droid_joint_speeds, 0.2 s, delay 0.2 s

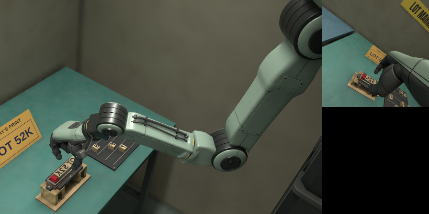R joints -41 5 106 -21 -80 34, 503 296 195, 0 0 -100, 100 9 0, 24, tips 19 26 149, 20 86 150, 8 52 88, -13 48 79. Torso joints 735. Camera -24 809 1038, 36 -69 -63, -80 -58 18

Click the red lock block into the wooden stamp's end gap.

[0.00, 0.00, 0.00, 0.00, 0.00, 0.00, 0.79, 0.000, 0.000, 0.000, 0.000, 0.000, 0.000, 0.000, 0.000, 0.000, 0.000, 0.000, 0.000, 0.000]
